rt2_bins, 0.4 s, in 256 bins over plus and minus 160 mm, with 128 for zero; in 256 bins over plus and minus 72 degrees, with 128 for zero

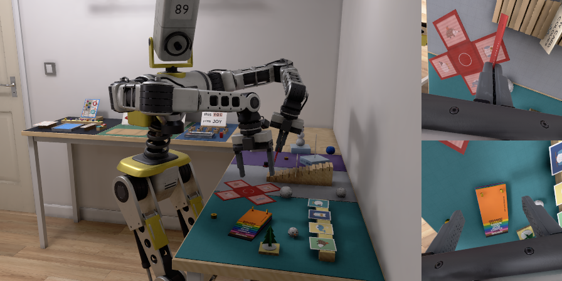R 447 -57 139, 18 3 -98, 95 27 18, 82. L 373 202 146, -21 -12 -97, 85 46 -24, 1. Base. Camera 1053 -1014 512, -62 75 -24, 77 63 0

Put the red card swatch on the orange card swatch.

0 96 176 178 139 101 141 65 163 64 155 109 160 129 255 128 128 128
